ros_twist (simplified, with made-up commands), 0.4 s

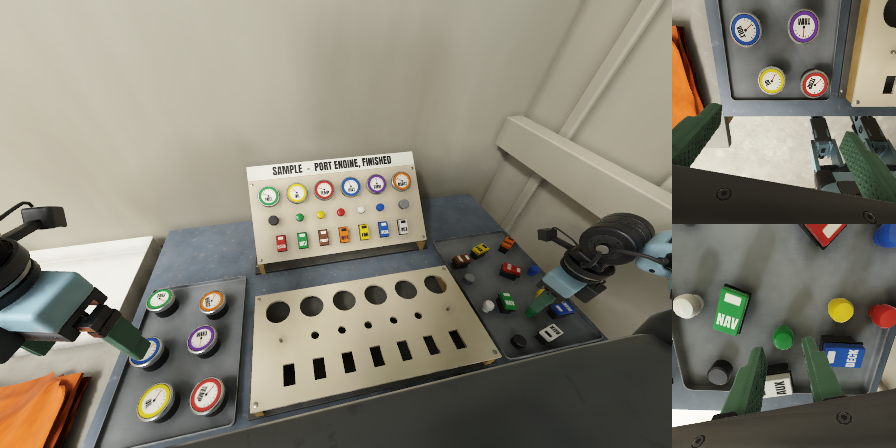R 300 -522 923, 1 -1 -100, 26 -97 1, 34. L 286 250 1120, -1 0 -100, -24 -97 1, 110. Base. Head -11 44. Camera 113 -16 1433, 71 -14 -69, -20 -98 0

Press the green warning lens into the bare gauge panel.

right_twist: {linear: {x: 0.001, y: 0.002, z: -0.058}, angular: {x: 0.00, y: 0.00, z: 0.00}}
right_gripper: {position: 0.034}
left_twist: {linear: {x: 0.000, y: 0.000, z: 0.000}, angular: {x: 0.00, y: 0.00, z: 0.00}}
left_gripper: {position: 0.110}
cmd_vel: {linear: {x: 0.000, y: 0.000}, angular: {z: 0.000}}
head: {pan: 0.00, tilt: 0.00}
